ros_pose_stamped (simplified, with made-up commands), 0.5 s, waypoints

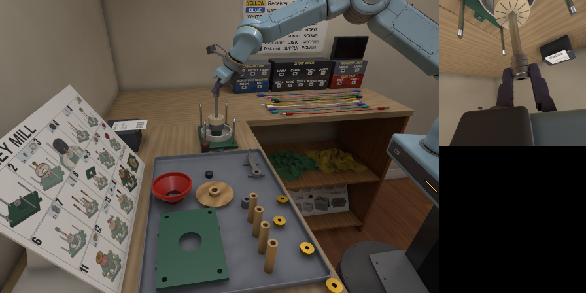R 792 -128 193, 50 -14 -85, 28 96 0, 22. Camera 710 713 451, 8 -86 -50, -100 -9 0
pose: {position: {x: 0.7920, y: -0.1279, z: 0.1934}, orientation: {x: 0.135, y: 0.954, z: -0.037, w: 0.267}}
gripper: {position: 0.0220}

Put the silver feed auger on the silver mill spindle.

pose: {position: {x: 0.7920, y: -0.1283, z: 0.1735}, orientation: {x: 0.135, y: 0.953, z: -0.037, w: 0.267}}
gripper: {position: 0.0192}
